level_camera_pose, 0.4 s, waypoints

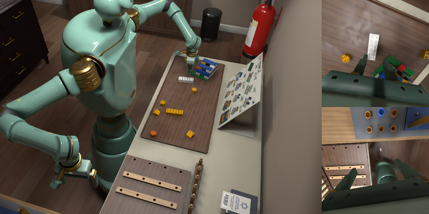R -273 865 457, 0 100 0, -99 0 11, 110. L 206 1005 1307, 0 100 2, 20 -2 98, 44. Base. Camera 1091, 2 72 70, 100 -2 0
R432716364500600500401500511110 L552751577500600502520498598044 B500500500

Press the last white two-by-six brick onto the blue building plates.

L548758574500600501513499599044
